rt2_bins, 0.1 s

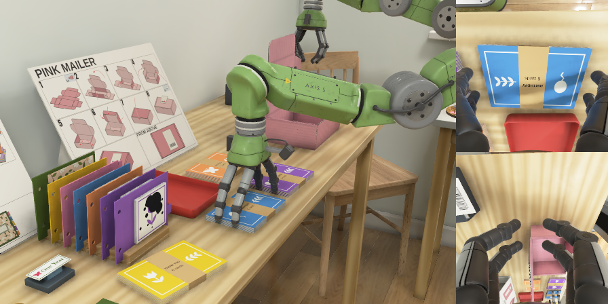R 597 -353 963, -2 16 -99, -100 0 3, 30, tips 19 -23 146, 18 23 147, -18 23 147, -18 -23 147. L 446 403 801, -1 0 -100, 4 100 0, 126, tips 18 87 138, 18 -87 139, -18 -86 139, -18 86 139. Base. Camera 25 1335 1278, 42 -84 -34, -89 -46 2

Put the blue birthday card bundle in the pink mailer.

0 128 128 128 128 128 128 194 128 128 128 128 128 128 128 128 128 128 128 128 128 128 125 128 128 128 0 128 128 128 128 128 128 128 128 128 128 128 128 128 128 128
